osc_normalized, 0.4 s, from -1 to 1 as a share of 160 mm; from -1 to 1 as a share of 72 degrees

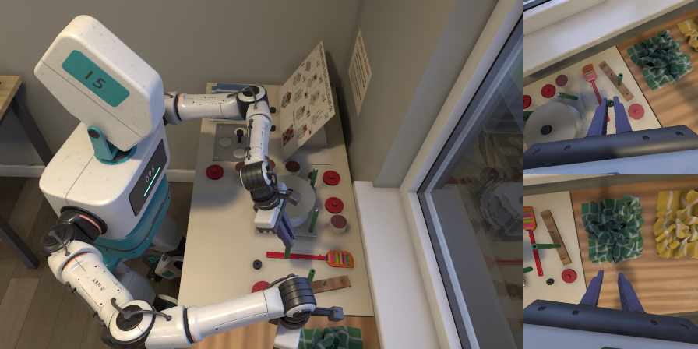R 586 -268 190, 1 0 -100, 0 -100 0, 34. L 539 -6 194, 42 -3 -91, -5 -100 0, 14. Base. Camera 558 -571 1172, -12 61 -78, 97 25 5

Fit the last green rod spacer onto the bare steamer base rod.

[0.108, 0.667, -0.060, 0.001, -0.038, 0.000, 0.47, -0.280, 0.591, 0.166, 0.002, 0.002, -0.057, 1.00, 0.000, 0.000, 0.000]
